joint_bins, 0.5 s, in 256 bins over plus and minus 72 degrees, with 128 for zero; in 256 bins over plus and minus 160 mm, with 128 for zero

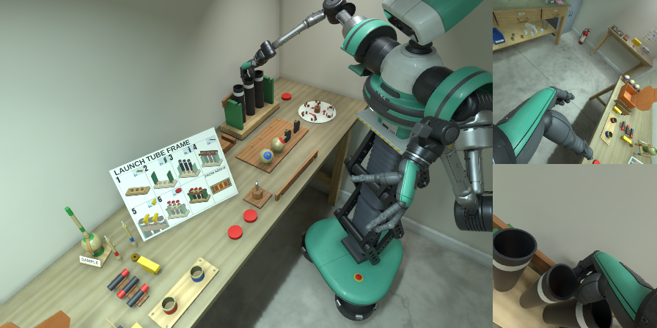R joints 61 111 -90 99 -128 39 -108, 296 -689 196, 2 -6 -100, 57 -82 6, 7, tips 15 36 125, 21 58 126, 4 57 126, -13 56 122, -28 54 108. L joints 21 43 15 135 37 -111 120, 440 340 452, 72 -43 -54, -21 -88 42, 96, tips 15 12 123, 21 -106 124, 4 -106 125, -13 -107 122, -28 -104 102. Torso joints 436. Base. Camera 843 682 1057, -24 -67 -70, -91 40 -6

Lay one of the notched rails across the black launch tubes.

128 128 127 127 127 126 129 0 128 128 128 128 128 128 128 128 128 128 128 128 128 128 128 128 128 128 128 128 128 128 255 128 128 128 128 128 128 128 128 128 128 128 128 128 128 128 128 128 128 128
